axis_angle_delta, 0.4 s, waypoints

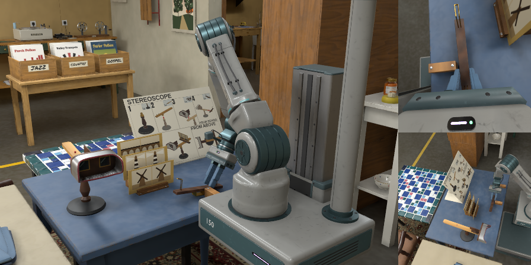R -31 -346 35, 53 1 -85, -1 -100 -2, 23. Base. Camera 760 743 644, -54 -79 -30, -82 57 0

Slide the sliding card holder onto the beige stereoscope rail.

position: 2.6 -1.5 5.5; rotation: -0.99 0.09 0.06 1.2; gripper: 0.0
base: 0.1 0.0 0.2
